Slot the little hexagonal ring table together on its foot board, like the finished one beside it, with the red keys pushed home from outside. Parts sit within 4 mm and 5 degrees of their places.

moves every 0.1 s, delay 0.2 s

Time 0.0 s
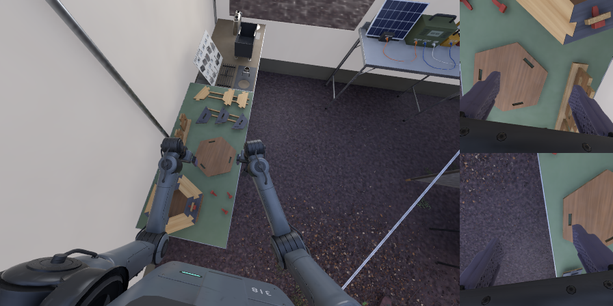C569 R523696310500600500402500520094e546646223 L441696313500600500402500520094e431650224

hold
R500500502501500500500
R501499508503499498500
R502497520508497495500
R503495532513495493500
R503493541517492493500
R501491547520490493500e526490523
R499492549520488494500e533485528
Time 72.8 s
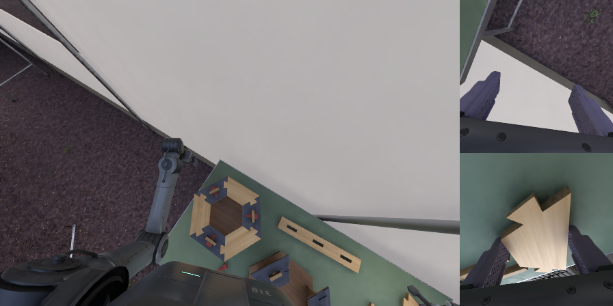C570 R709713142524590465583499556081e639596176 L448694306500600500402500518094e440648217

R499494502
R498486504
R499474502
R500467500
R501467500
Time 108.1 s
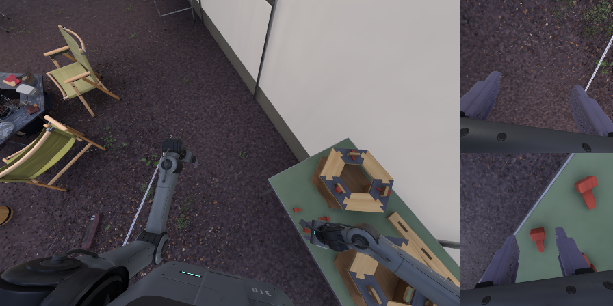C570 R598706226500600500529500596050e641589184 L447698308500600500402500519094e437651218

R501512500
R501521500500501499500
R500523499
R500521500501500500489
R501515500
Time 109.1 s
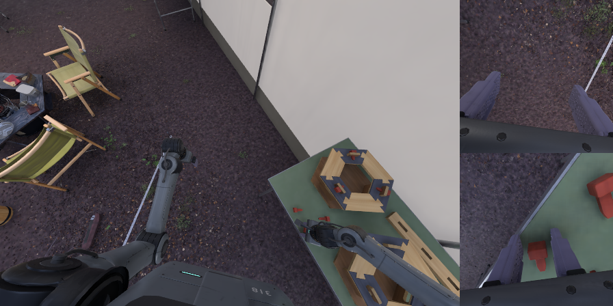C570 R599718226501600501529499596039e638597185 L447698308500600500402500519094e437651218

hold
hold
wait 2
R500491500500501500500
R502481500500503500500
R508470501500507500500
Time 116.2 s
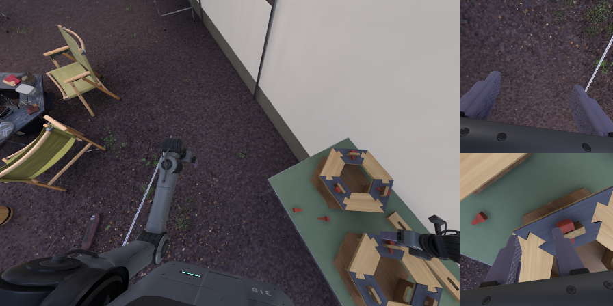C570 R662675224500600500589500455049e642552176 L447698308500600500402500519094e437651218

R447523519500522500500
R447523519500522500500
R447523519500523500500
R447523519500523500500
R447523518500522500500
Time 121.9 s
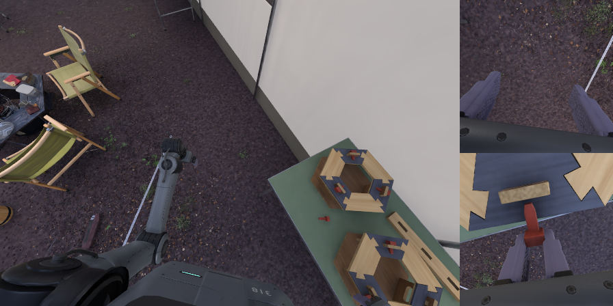C570 R628686168500600500536501407023e639542175 L447698308500600500402500519094e437651218

R503502501
R504501502
R505500502
R505500502
R505500502
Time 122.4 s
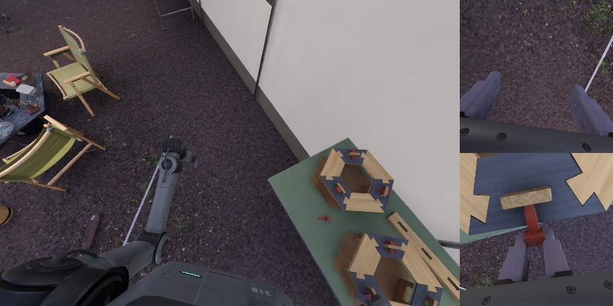C570 R630687169500600500536500407023e639542175 L447698308500600500402500519094e437651218

R505500502
R506500502
R506500502
R505499502
R505499502
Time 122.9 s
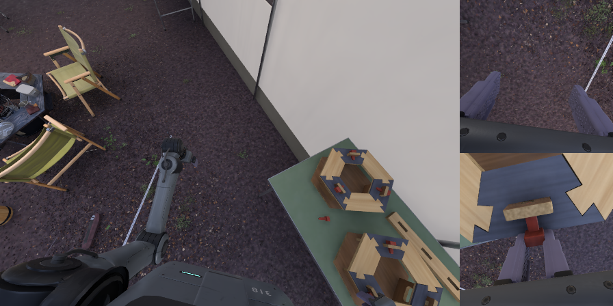C570 R633687170500600500536500407023e639542175 L447698308500600500402500519094e437651218

R505500502
R506500502
R505500502
R505500502
R505500502
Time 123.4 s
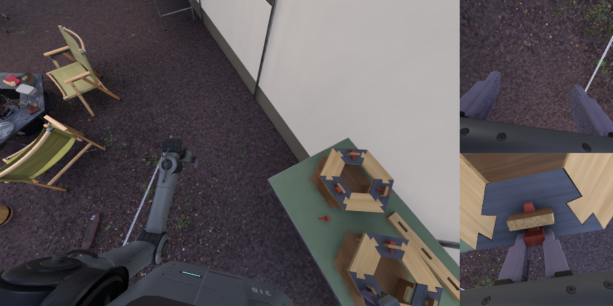C570 R635687171500600500536500407023e639541175 L447698308500600500402500519094e437651218

R506500502
R504500501
hold
R500500500
hold
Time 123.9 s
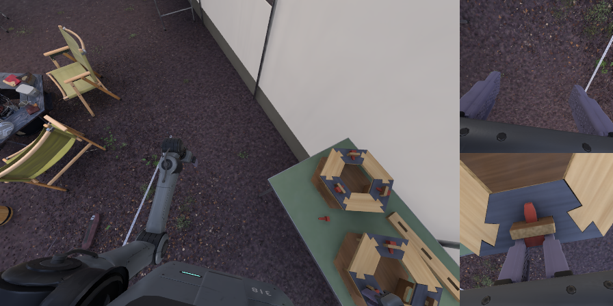C570 R638687172500600500536500407023e639541175 L447698308500600500402500519094e437651218

hold
R500500500500500500521
hold
hold
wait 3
R500496500
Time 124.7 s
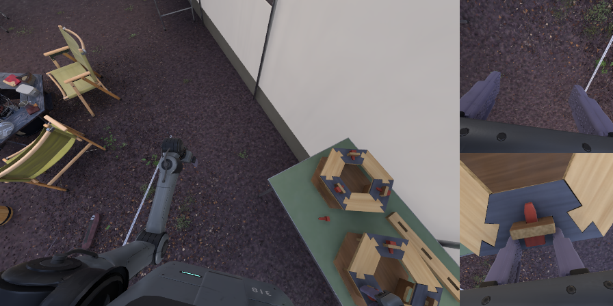C570 R638687172500600500536500407044e639541175 L447698308500600500402500519094e437651218

R500490500
R500481502500501499500
R500473505500502498500
R499472517500504497506
R498476536500506496500
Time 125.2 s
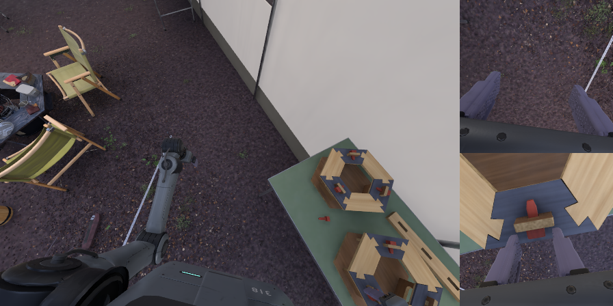C570 R638681172501600500535499406044e637537175 L447698308500600500402500519094e437651218

R496487551501507495500
R495500558501506495500
R494509559500506495500
R495512560500506495500
R494514560501506495500
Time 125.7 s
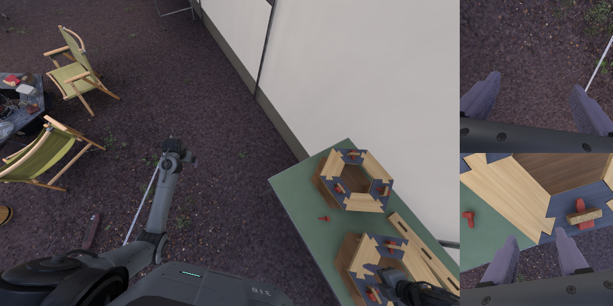C570 R636674196509600500525498403050e635529177 L447698308500600500402500519094e437651218

R495515559502507495500
R495521556502507495500
R496531551501507494500
R496539540501506494500
R497545527501505495500
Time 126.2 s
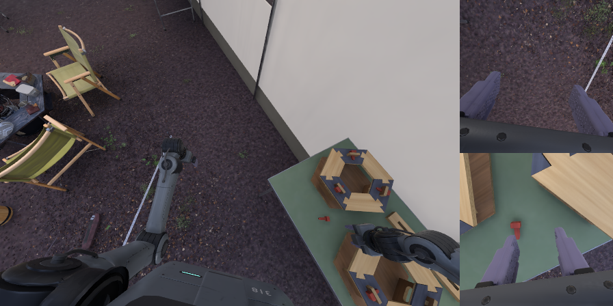C570 R633683228519598501512499401050e643557180 L447698308500600500402500519094e437651218

R499543515501504496500
R500534506501503497500
R501522500
hold
R501502499500500499500
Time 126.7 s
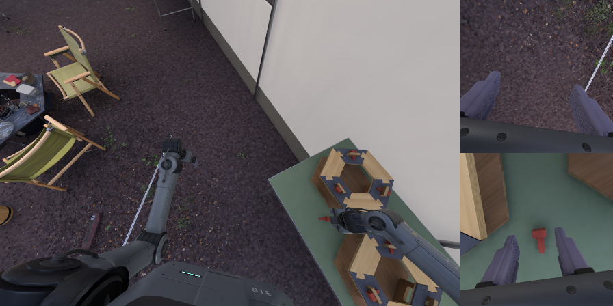C570 R632704239526597501503500400050e641590185 L447698308500600500402500519094e437651218

hold
hold
R502510500500501500500
R505520499500502501500
R505523499500502501500
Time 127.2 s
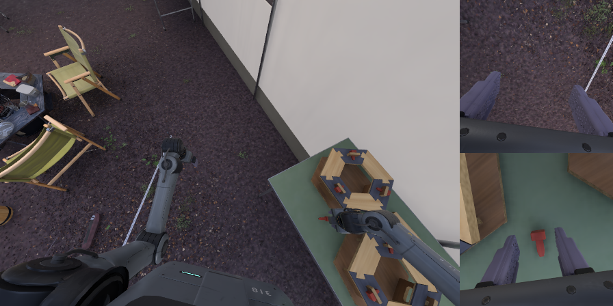C570 R632706239527596501503500400050e640592185 L447698308500600500402500519094e437651218

R506521500500502500490e497510504
R505516500
R503510500
R501506500
R500502500
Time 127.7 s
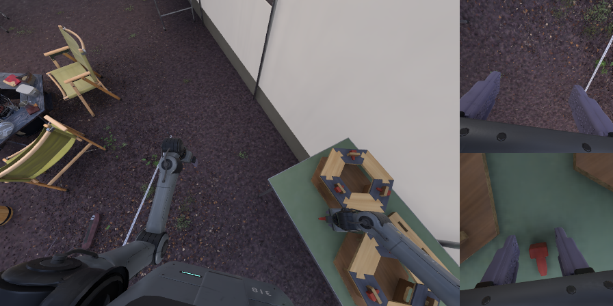C570 R635716239526597500500500400046e638598187 L447698308500600500402500519094e437651218

hold
R501499500501500500460
hold
R500500499
hold
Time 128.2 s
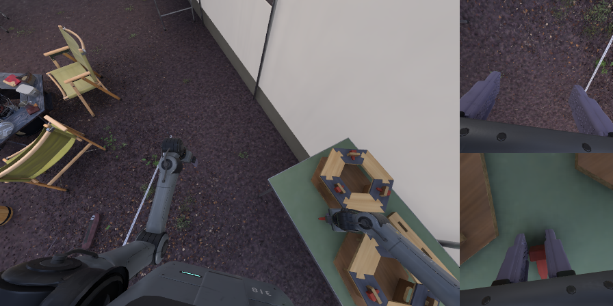C570 R635717239526597500500500400024e638598187 L447698308500600500402500519094e437651218

hold
hold
R499491500
R498480500
R500468500
R501459500
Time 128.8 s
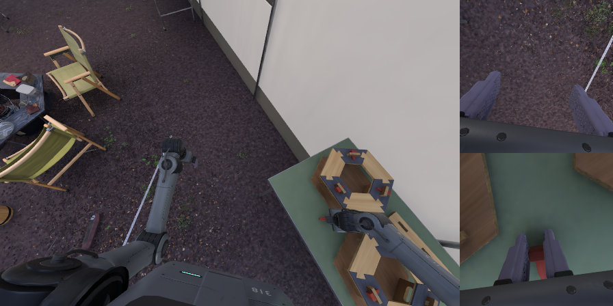C570 R635715239526597501500501400023e639597186 L447698308500600500402500519094e437651218

R504450497499501500500
R508445491499502500500
R516447481500504501500
R524455472500507501500
R531465464500509501500
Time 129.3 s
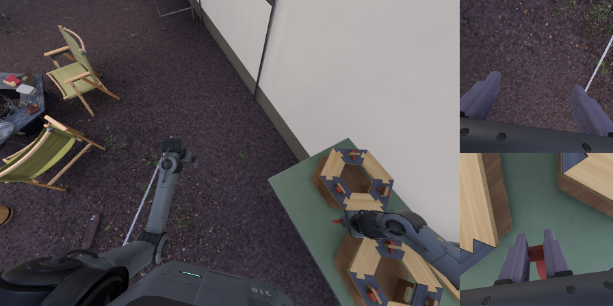C570 R637689236526597500498501400023e643578183 L447698308500600500402500519094e437651218

R535474459500509501500
R537481456500510501500
R539484456500510501500
R539485456500510500500
R539485455500510500500
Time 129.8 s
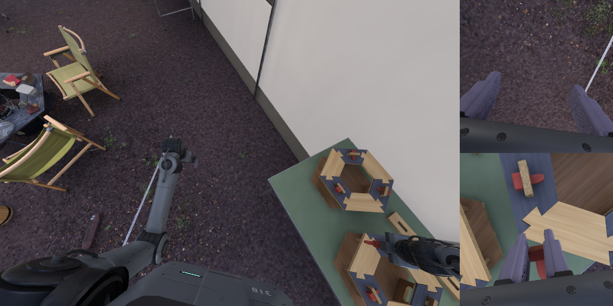C570 R656673215524597496480500402023e640544178 L447698308500600500402500519094e437651218

R539485454500510500500
R539485455499511500500
R538486455499511500500
R538485456500510499500
R538485455500510499500
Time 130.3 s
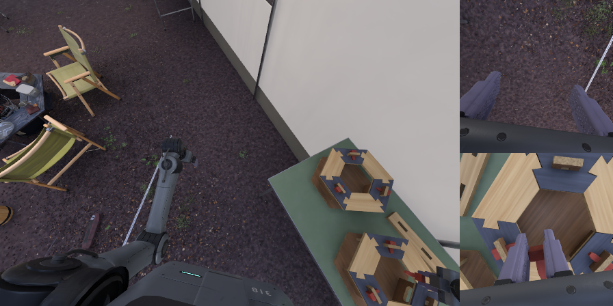C570 R677665190522597490461500408023e635531175 L447698308500600500402500519094e437651218

R539486455499510500500
R539493455499510499500
R537503456499510499500
R530522464500509499500
R523540474500506499500
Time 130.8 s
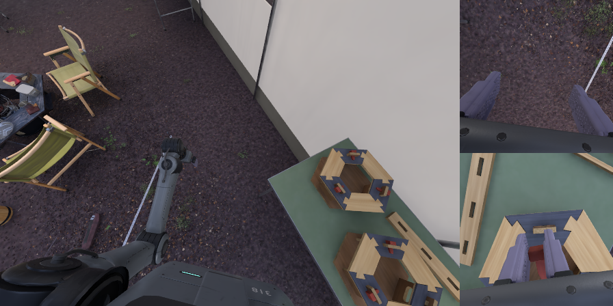C570 R699659165521597486444500417023e634531172 L447698308500600500402500519094e437651218

R512549486500503499500
R503548496
R500539500
R499528501
R500514501
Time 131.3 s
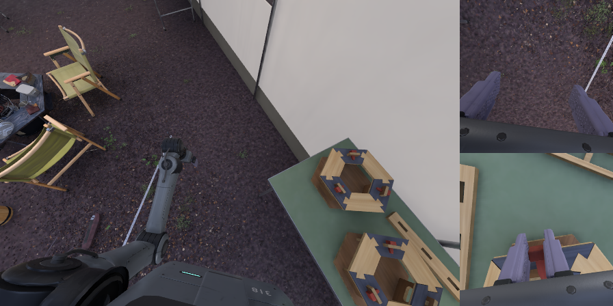C570 R707680155520597484438500422023e641554173 L447698308500600500402500519094e437651218

R500504500
hold
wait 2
R499501501
R499502501500501501500
R498501502
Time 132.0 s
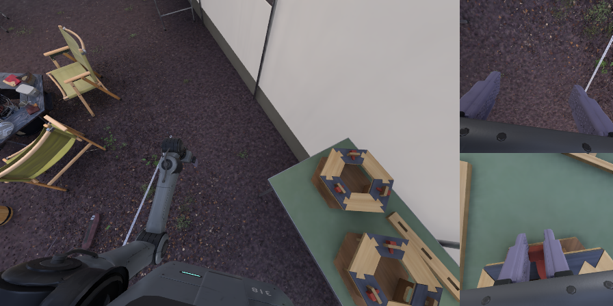C570 R707685155520597484438500422023e642560174 L447698308500600500402500519094e437651218

R496500504
R495500504
R496500503
R496500503
R496500504
